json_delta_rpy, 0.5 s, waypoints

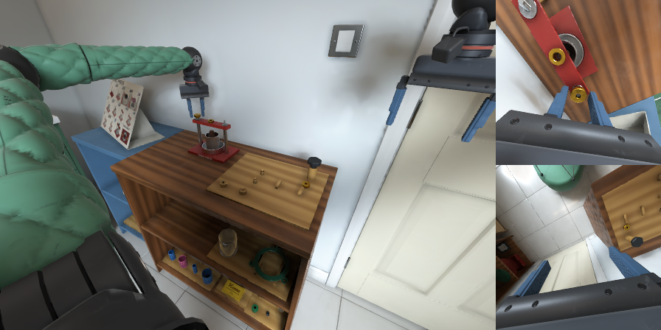R 639 62 1110, 0 0 -100, 0 100 0, 110. L 610 809 973, -1 1 -100, -88 47 1, 38. Camera 126 66 1260, 62 57 -54, 68 -74 0

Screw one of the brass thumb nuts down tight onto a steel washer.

{"right": {"position": {"x": 0.0, "y": 0.1, "z": -0.1}}, "left": {"position": {"x": 0.2, "y": -0.2, "z": 0.0}, "rotation": {"roll": 0.0, "pitch": -0.3, "yaw": 30.1}, "grip": 0.16}}
